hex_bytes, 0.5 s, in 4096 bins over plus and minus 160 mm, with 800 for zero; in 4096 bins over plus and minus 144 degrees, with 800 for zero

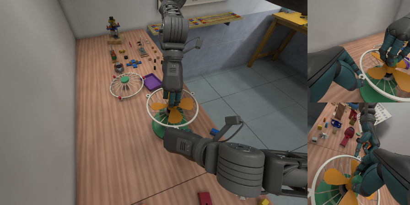R 65 385 338, 0 100 0, -9 0 -100, 19, tips 16 29 124, 23 62 125, 6 63 125, -10 40 60. L 67 414 228, 9 76 64, 99 0 -15, 3, tips 16 -34 125, 16 -60 126, 7 -45 63, -10 -43 56. Base. Camera 560, -1 76 64, 100 1 0

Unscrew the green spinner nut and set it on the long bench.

7F87FC8068067FB4FEF5580080080080080080080080080080080C7EF800800800800800800FFF800800800800800800800800800800800800800800800
